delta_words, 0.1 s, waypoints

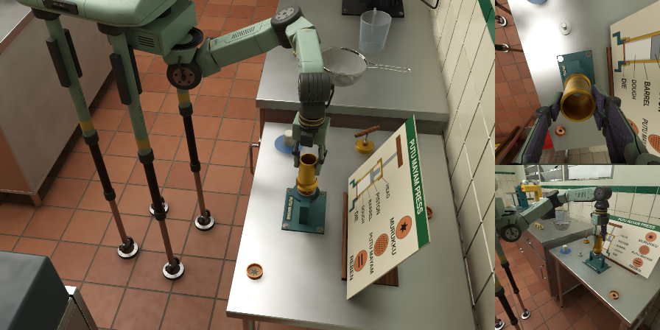R 132 935 945, 0 100 0, 95 0 -32, 47. Base. Camera 1131, -2 70 71, 100 3 0

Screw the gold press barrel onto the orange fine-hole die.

R down 12 cw 1 close 11 B499500500
